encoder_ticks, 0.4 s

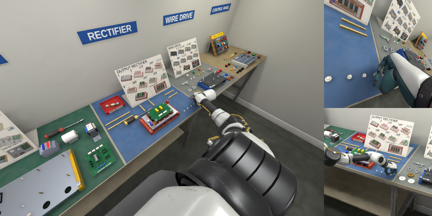R joints 5 51 59 43 -34 14, 398 -693 13, 7 -5 -100, 84 -54 9, 1, tips 18 34 106, 19 57 108, 7 43 71, -10 40 63, -21 39 57. Torso joints 447. Base. Head -40 48. Camera 51 -58 698, 51 -43 -74, -64 -77 0
2102,2627,2720,2536,1663,2212,1,18,34,106,19,57,108,7,43,71,-10,40,63,-21,39,57,447,0,0,2048,1594,2592

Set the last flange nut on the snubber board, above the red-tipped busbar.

2044,2696,2856,2727,1625,2024,1,18,36,105,19,53,106,7,43,67,-10,41,61,-21,40,55,447,0,0,2048,1594,2592
